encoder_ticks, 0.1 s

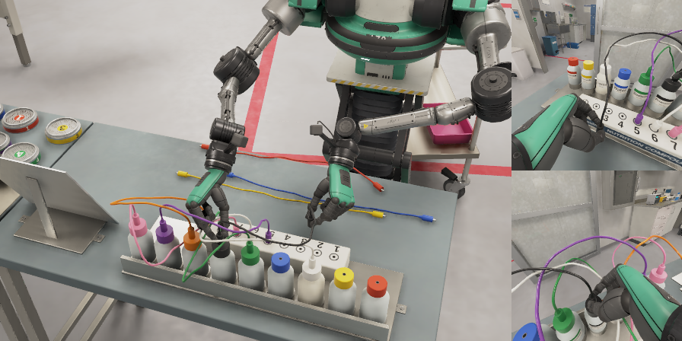R joints 55 28 -40 68 26 -52 81, 727 -209 164, 43 49 -76, 76 -65 1, 1, tips 16 34 124, 17 57 126, 7 45 62, -10 43 56, -22 41 51. L joints 79 19 -104 95 20 -71 151, 549 -50 90, 41 -49 -77, -78 -63 0, 2, tips 15 -35 124, 16 -60 125, 7 -44 64, -10 -42 57, -22 -42 52. Torso joints 333. Base. Camera 1526 182 1072, -72 -27 -64, -33 94 -3
2669,2368,1591,2824,2347,1459,2973,1,16,34,124,17,57,126,7,45,62,-10,43,56,-22,41,51,2949,2266,862,3127,2277,1243,3764,2,15,-35,124,16,-60,125,7,-44,64,-10,-42,57,-22,-42,52,333,0,0,2048

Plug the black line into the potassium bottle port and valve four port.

2666,2360,1586,2805,2344,1469,2970,1,19,65,111,22,26,111,7,45,63,-11,43,56,-21,41,52,2948,2263,862,3121,2279,1246,3762,1,16,-41,122,17,-53,123,7,-45,64,-10,-43,56,-22,-42,51,333,0,0,2048
